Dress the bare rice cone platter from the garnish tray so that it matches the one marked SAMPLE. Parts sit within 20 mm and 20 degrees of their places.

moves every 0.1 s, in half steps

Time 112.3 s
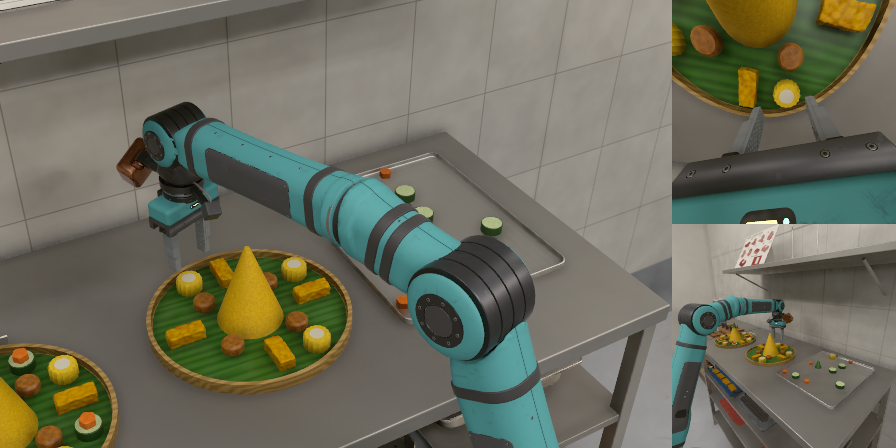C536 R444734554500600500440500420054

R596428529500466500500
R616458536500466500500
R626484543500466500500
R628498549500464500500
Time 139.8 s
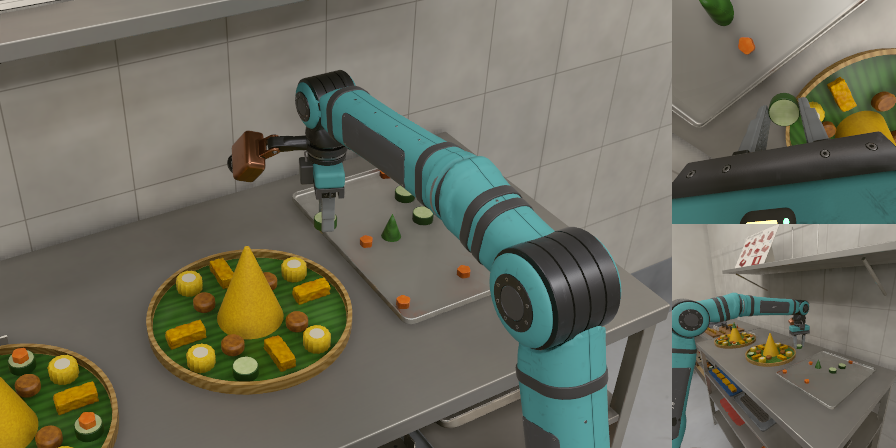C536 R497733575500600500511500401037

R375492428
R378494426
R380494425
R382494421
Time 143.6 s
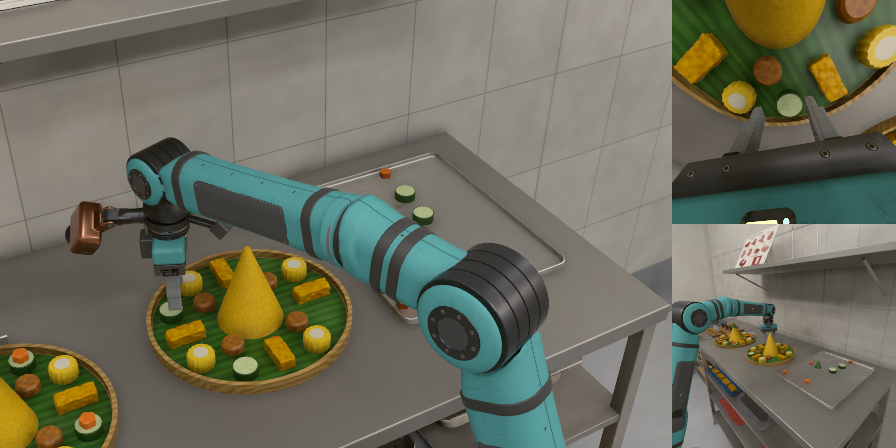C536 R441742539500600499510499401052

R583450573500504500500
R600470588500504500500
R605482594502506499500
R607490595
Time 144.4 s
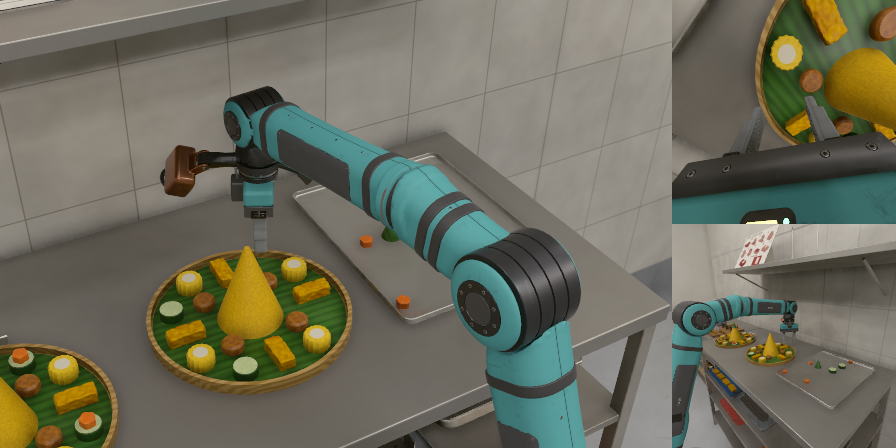C536 R474737569500600499505499400052

R606498593502504499500
R606500593502504499500
R606500593502504499500
R607500595500506500500
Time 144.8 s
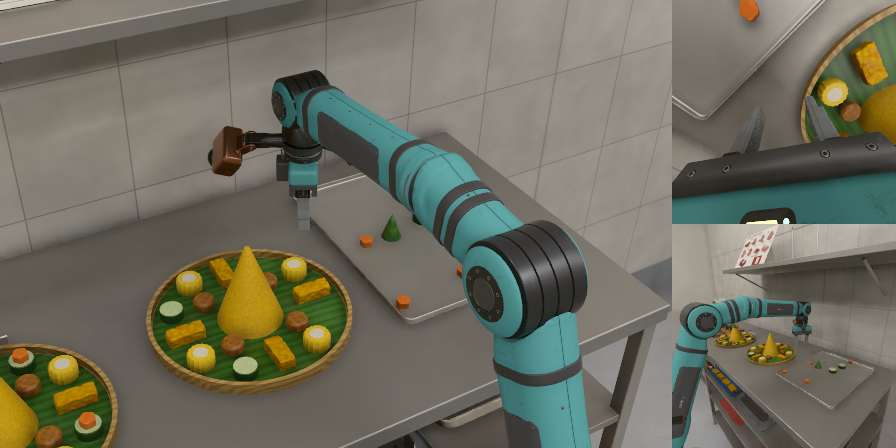C536 R492737585500600499502499400052

R607500595
R607500595502504499500
R606502593502504499500
R606500593502506499500
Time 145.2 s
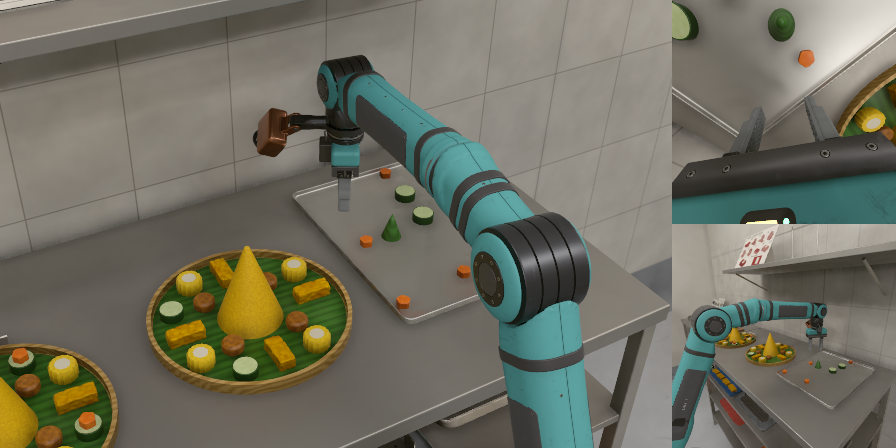C536 R510737601500600500500500400052

R606500593
R607502595500504500500
R606504593502504499500
R600510588502506499500
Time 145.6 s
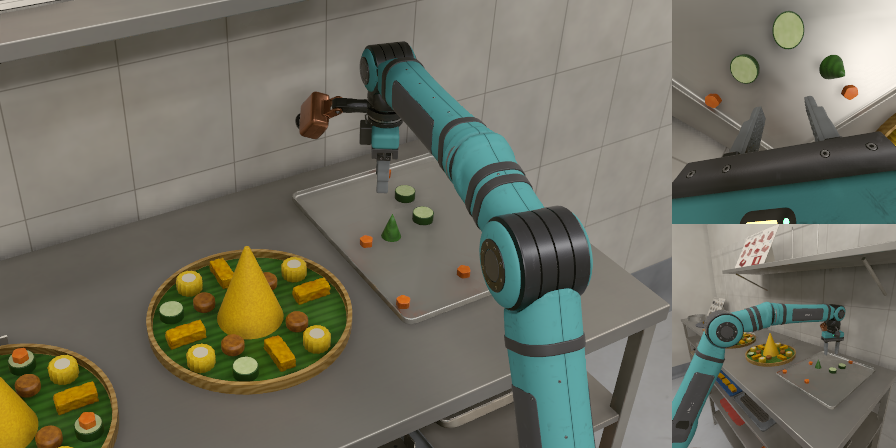C536 R527738617499600499497499400052

R590516578
R564522557500504500500
R539528533500504500500
R517522513
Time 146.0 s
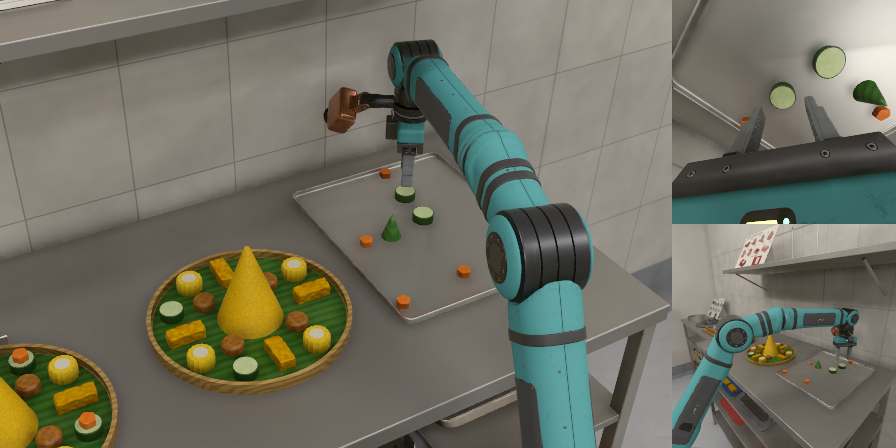C536 R538742626499600499494499400052

hold
hold
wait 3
R498496497
R495496496
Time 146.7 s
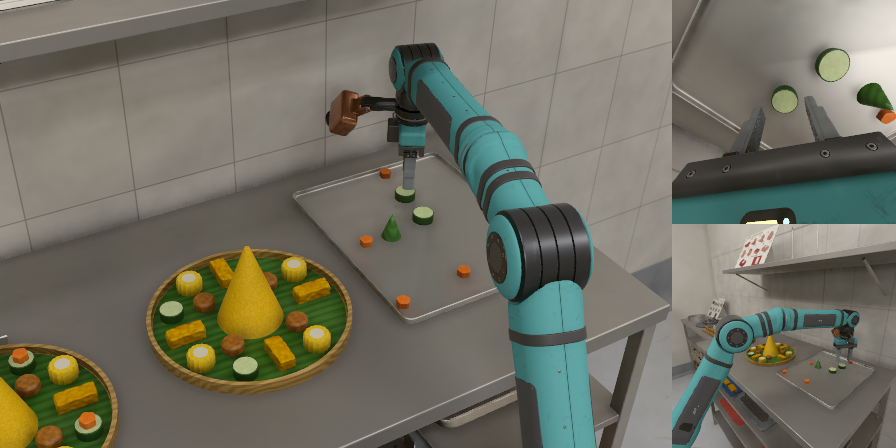C536 R538744626500600500494500400052

hold
hold
hold
hold
R500514497
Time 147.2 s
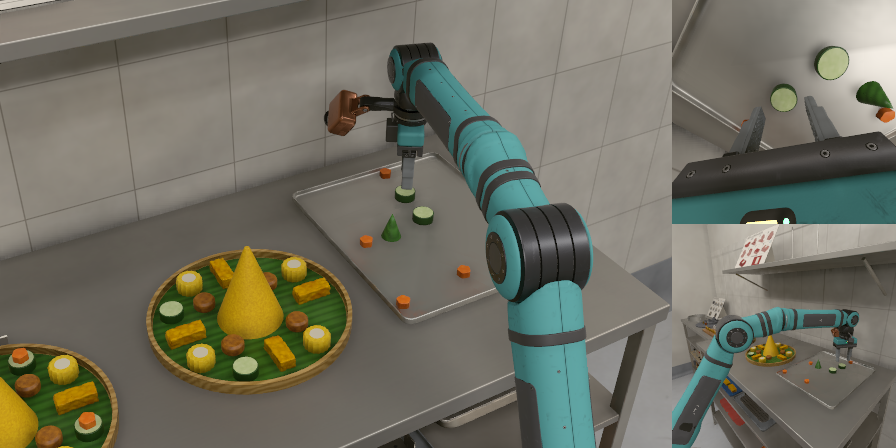C536 R538743626500600500494500400052

R500528497
R499542498
R499540498500500500497
R499532498
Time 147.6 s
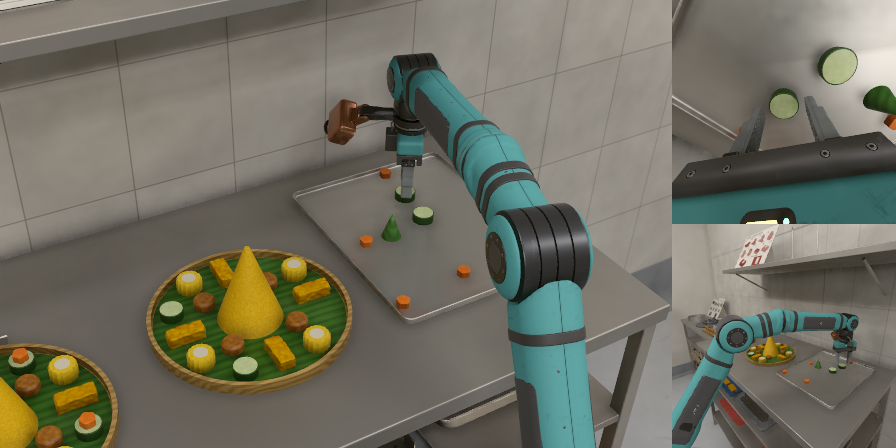C536 R538749626500600499494499400051

R500520497
R500510497502500499497
hold
hold
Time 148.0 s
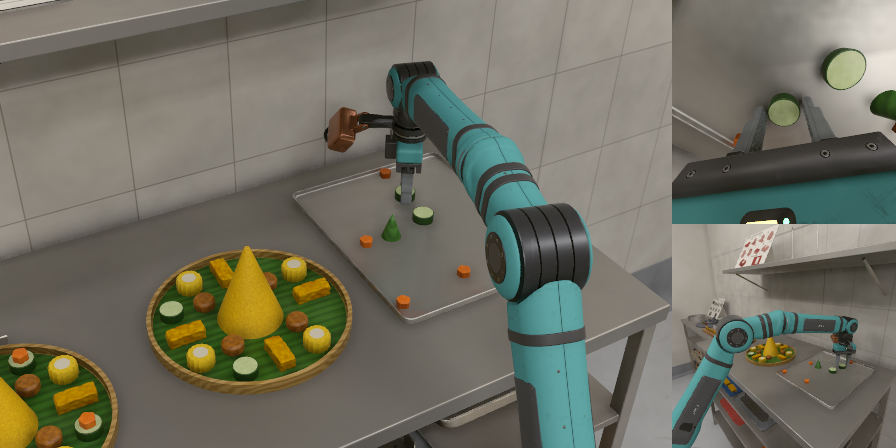C536 R538752626500600500494500400046

R499498498500500500497
hold
R500496497500500500497
R500496497
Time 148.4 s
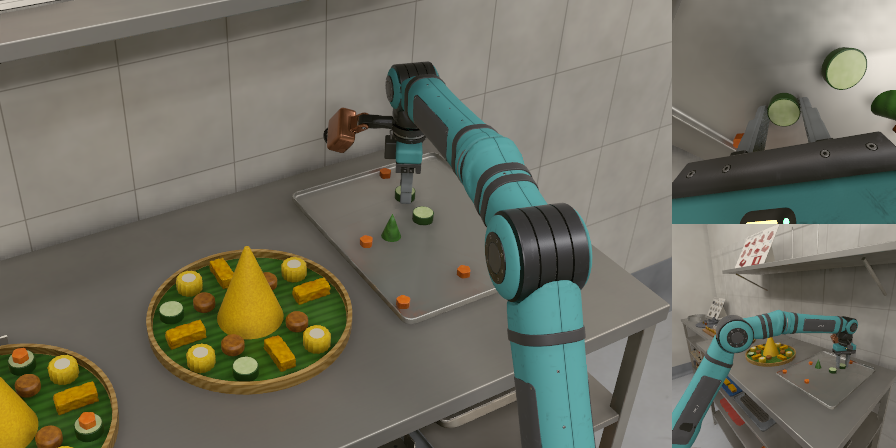C536 R538753626500600500494500400040

R500496497500500500497
hold
hold
R499498498500500500497
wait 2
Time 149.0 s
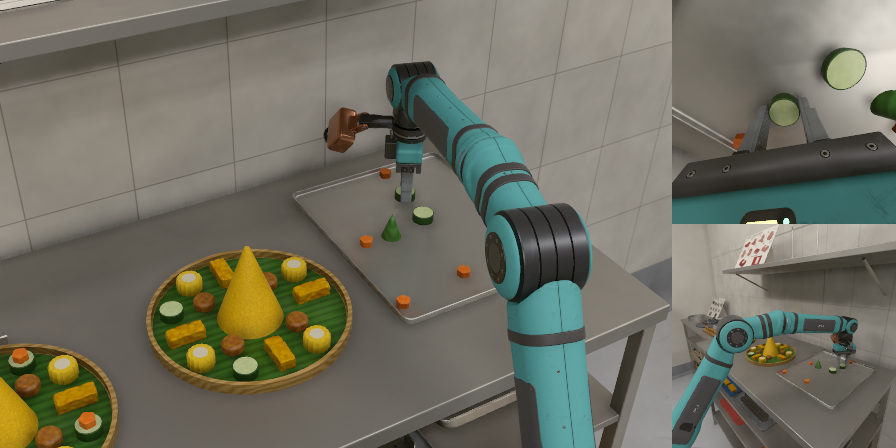C536 R538752626500600500494500400037

R500478497500502500500
R499458496500506500500
R499428486500516500500
R497414470500530500500
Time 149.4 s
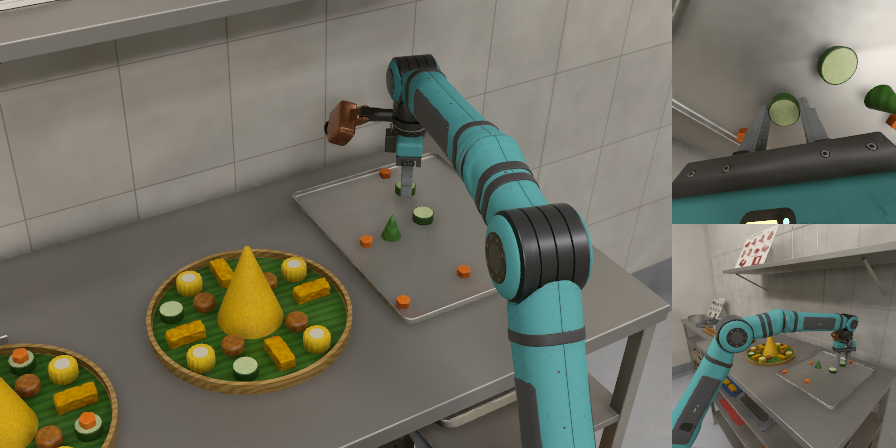C536 R538747626500600499491499400037

R488422437500540500500
R474444405500544500500
R450470388500544500500
R427484387502544499500
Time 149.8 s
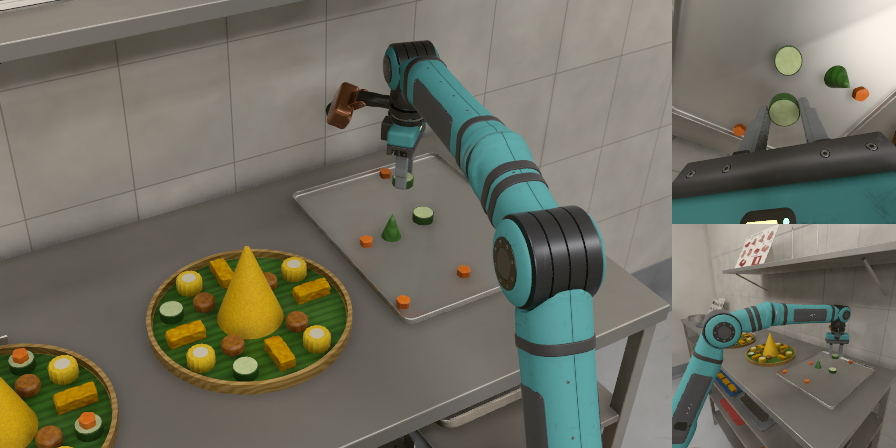C536 R534737613500600499467499405037

R406492396502544499500
R394496404500544500500
R387496412500544500500
R384498417500544500500
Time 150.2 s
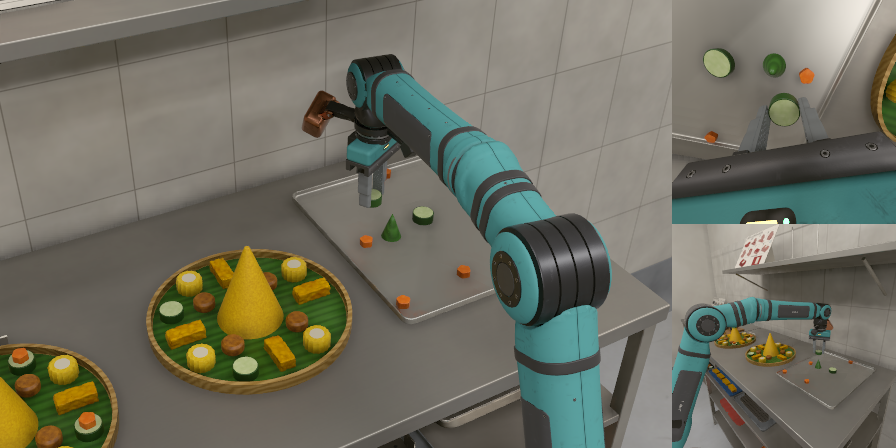C536 R517737597500600500444500417037

R382498421501544502500
R380498422501544502500
R380500425500544503500
R379502428498544501500
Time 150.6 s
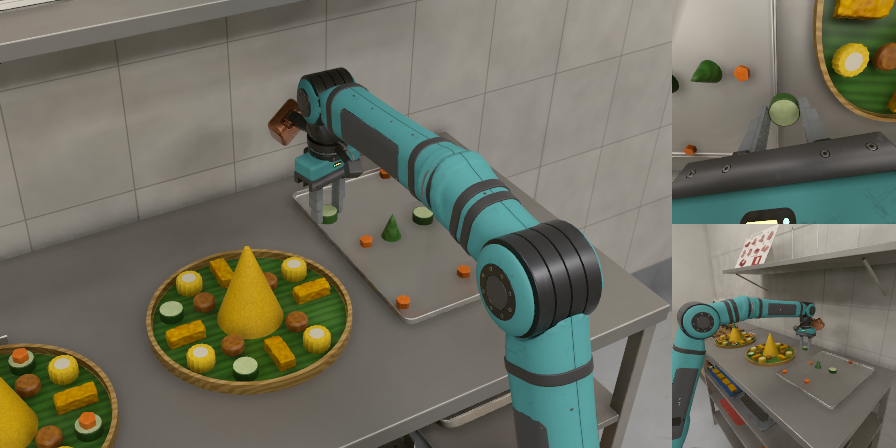C536 R497737584500600500425500434037

R379506428498544501500
R382514431500544500500
R394528437500544500500
R411544447500544500500
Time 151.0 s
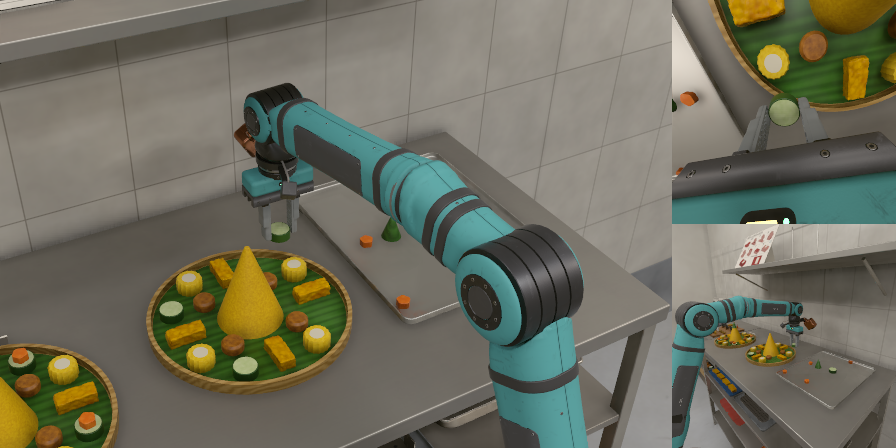C536 R477739573501600500411501455037

R441556464500534503500
R467558479500524503500
R490548493
R498534497500506500500
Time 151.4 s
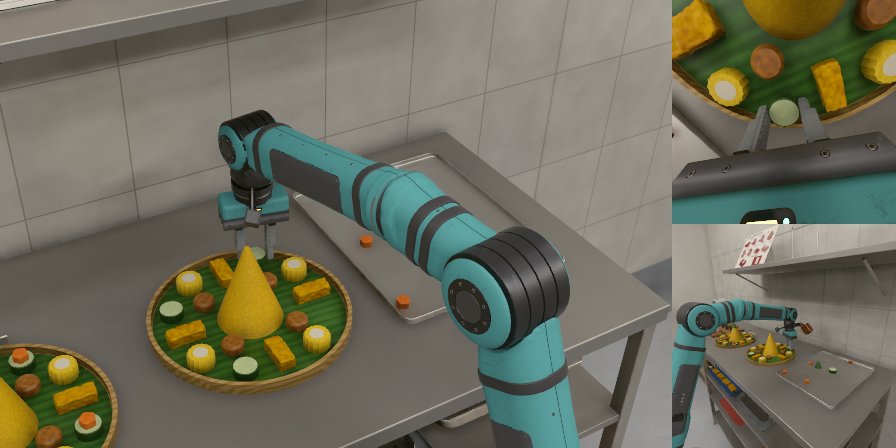C536 R469749569500600500404500471037

hold
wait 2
R503498498
hold
hold
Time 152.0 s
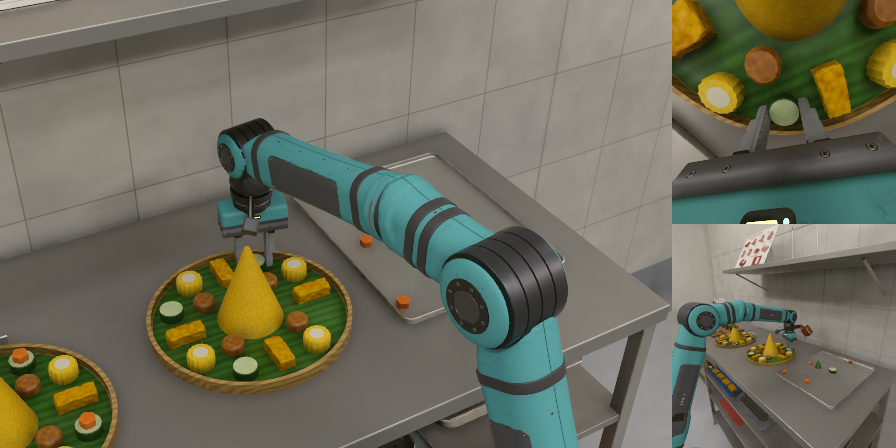C536 R469751569500600500404500472037

hold
hold
R506496501
hold
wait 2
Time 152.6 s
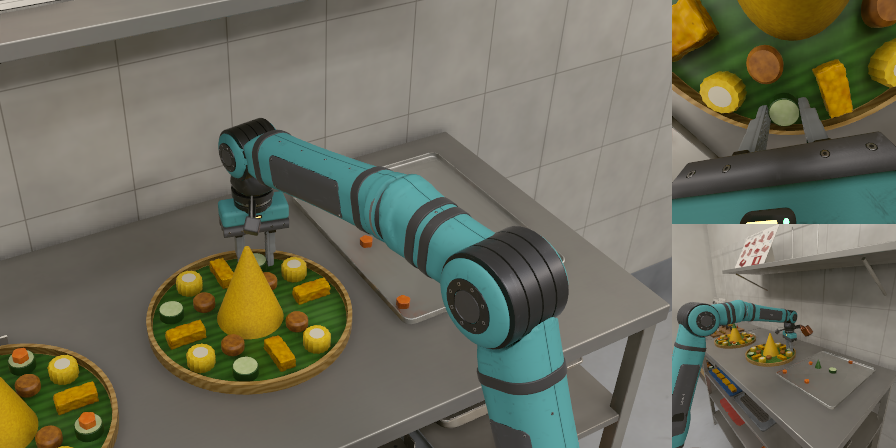C536 R469751569500600500404500472037

hold
R503498500500500500511
hold
hold
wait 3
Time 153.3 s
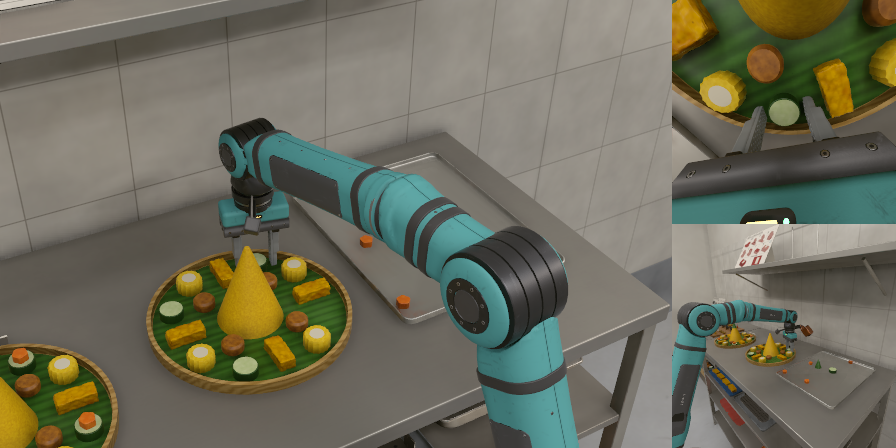C536 R469751569500600500404500472048

R503488498
R503470498500502500500
R511446502501508502500
R526420511501520502500
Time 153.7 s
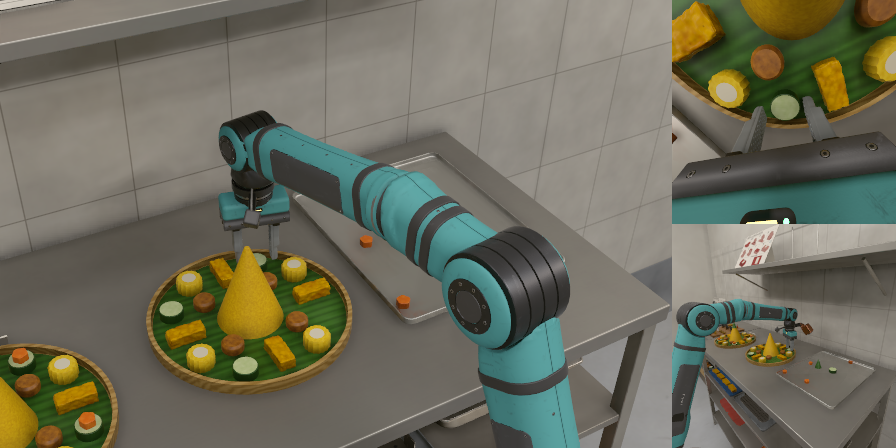C536 R470747569500600500403500474048

R552410526501530502504
R581420542500538500500
R606440556500540500500
R620458561500540500500
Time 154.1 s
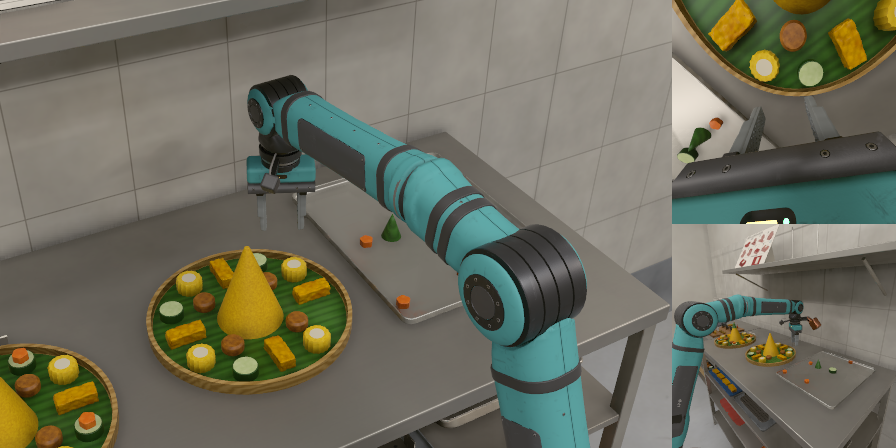C536 R483734576500600500400500495052

R626470563500540500500
R629480564500538500500
R629488567499538498500
R629496567499538498500
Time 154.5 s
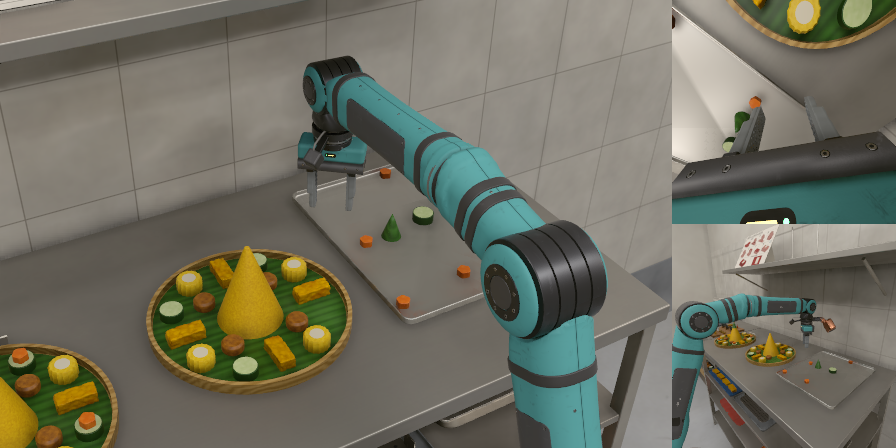C536 R504731587499600500402499517052

R629504567500540497500
R628510565502540499500
R626516563502540499500
R626524563500538500500
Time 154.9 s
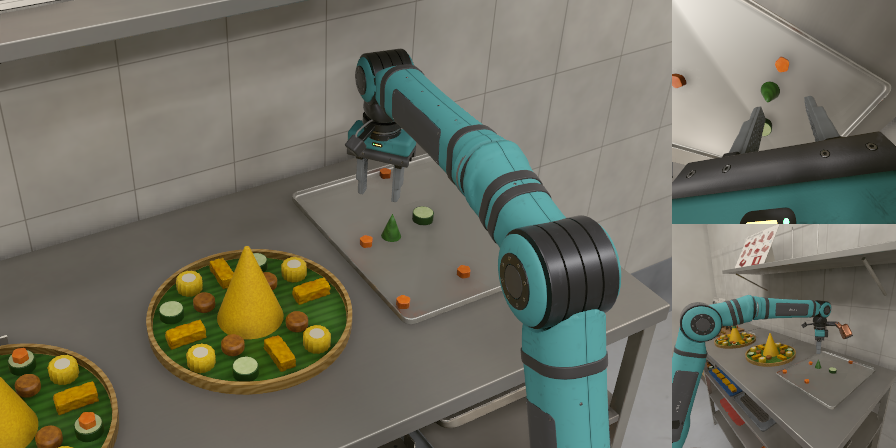C536 R525733598499600500408499540052

R621530562500538500500
R613538558502540499500
R590540545502540499500
R557540527500540497500
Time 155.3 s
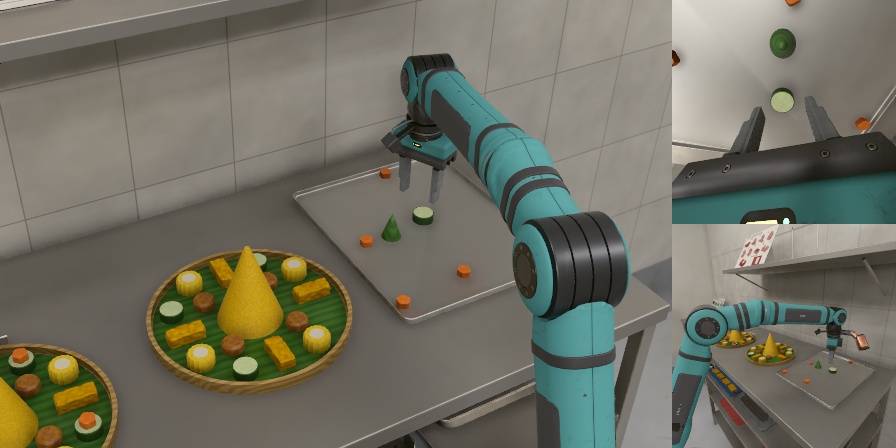C536 R544740607499600500420499560052

R527532513500532497500
R508520504500520497500
hold
R500500497500502500500
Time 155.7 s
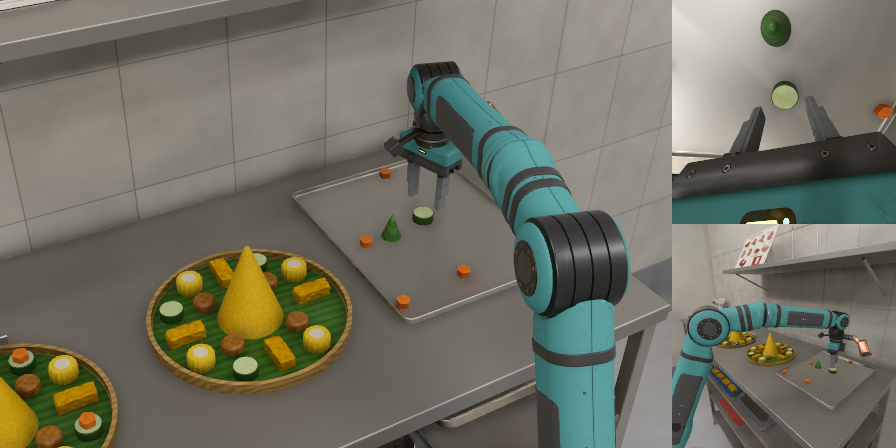C536 R546744608500600500428500569052

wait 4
R498496497
R496496495
hold
R498498497
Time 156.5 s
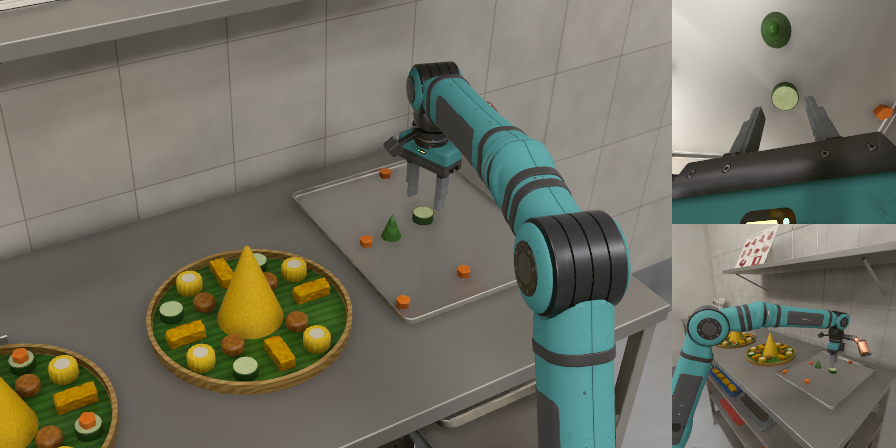C536 R545743608500600500427500569052

hold
R499498498
hold
R499498498
R499510498
R500526497
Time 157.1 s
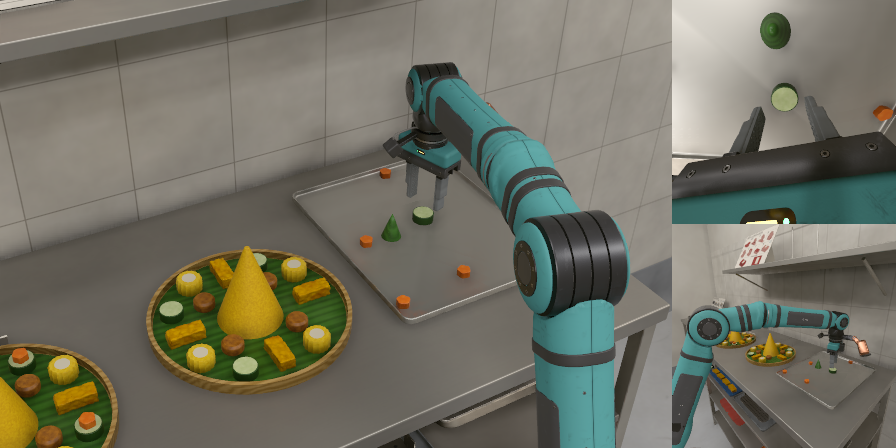C536 R545744608500600500427500569052

R500538497
R502542499500500500497
R500534500
R499524498500500500497
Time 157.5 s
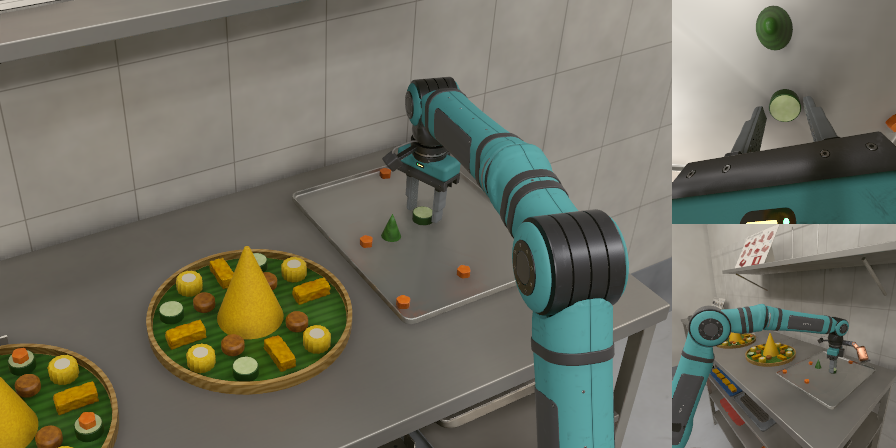C536 R545751608500600500427500569046

hold
hold
R500498497
R500498497500500500497
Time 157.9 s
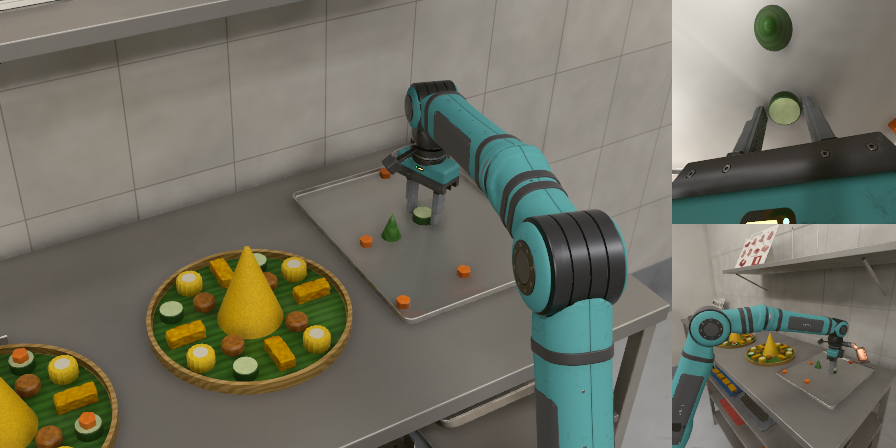C536 R545752608500600500427500569043

hold
R500496497500500500497
hold
R499496498500500500497
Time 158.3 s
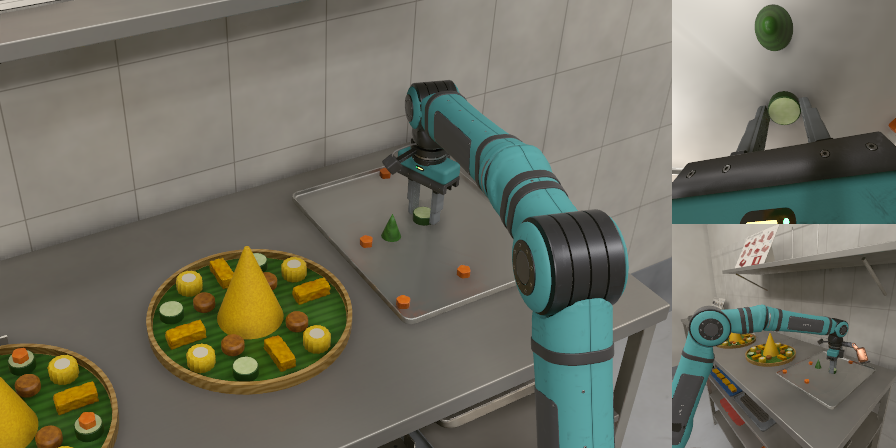C536 R545752608500600500427500569039

R499498498
R499498498500500500497
hold
hold
R500478497502502499500
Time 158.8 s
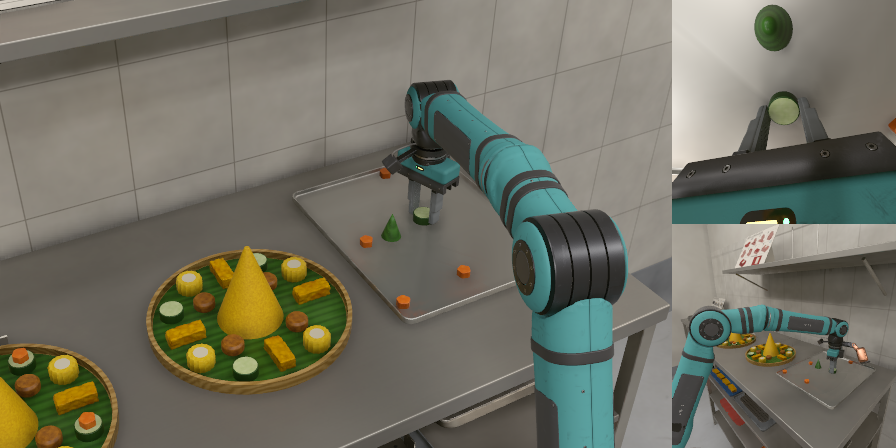C536 R545752608500600500427500569037

R500456493
R496430478502508499500
R491418454501514502500
R482428419500520500500
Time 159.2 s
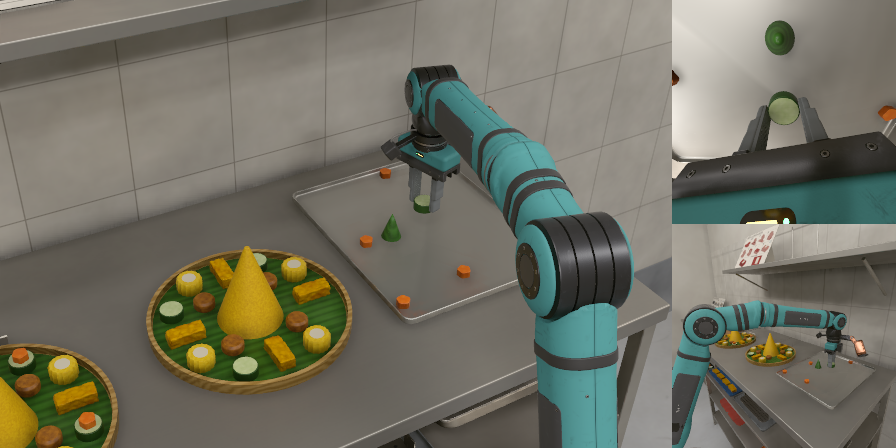C536 R544742604500600500431500572037

R476448386500522500500
R467468365500522500500
R461482360500520500500
R452490361498520501500
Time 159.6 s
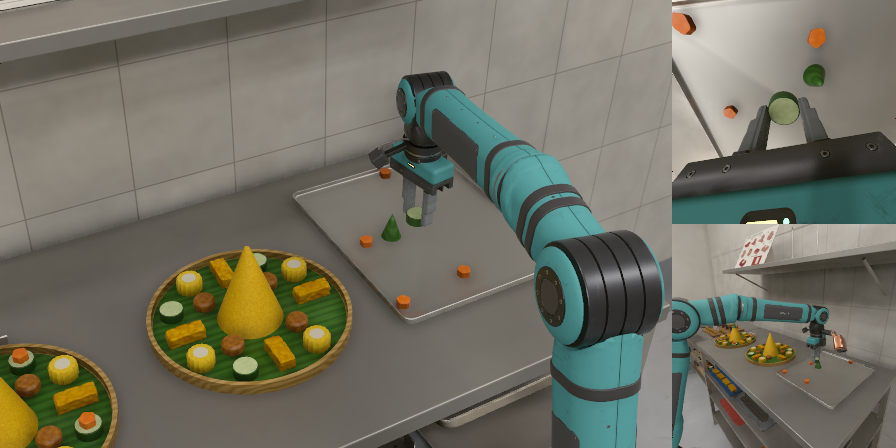C536 R539737583500600501441500581037

R445494364498520501500
R434496370498522501500
R424496374500522500500
R413496383500522500500
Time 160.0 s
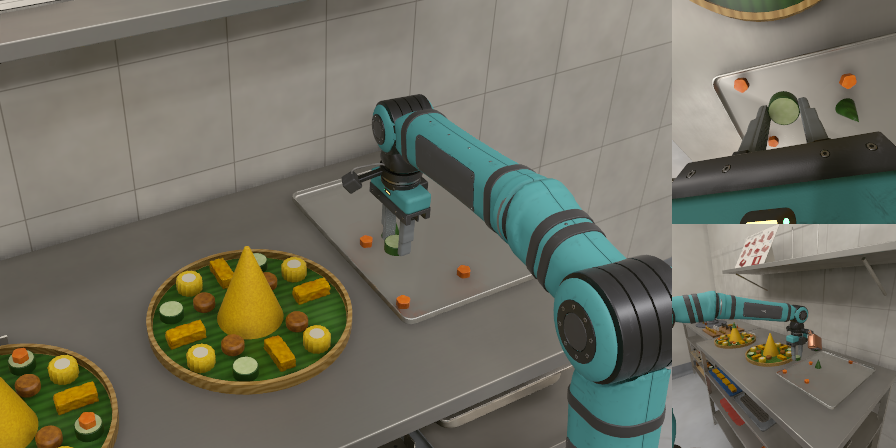C536 R527736561500600501452499587037

R404498387500520500500
R397504394498520501500
R395512401498520501500
R405528416498520501500
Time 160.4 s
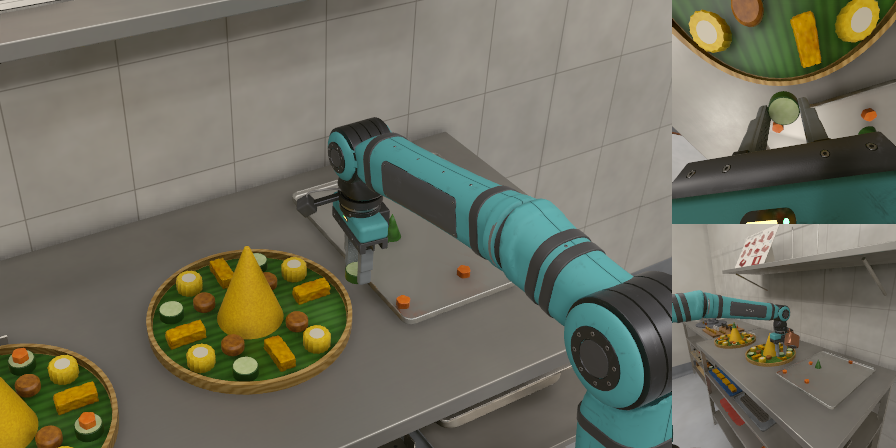C536 R510738544500600501462499593037

R420544432498520501500
R447560455498516501500
R471564474498512501500
R490556490
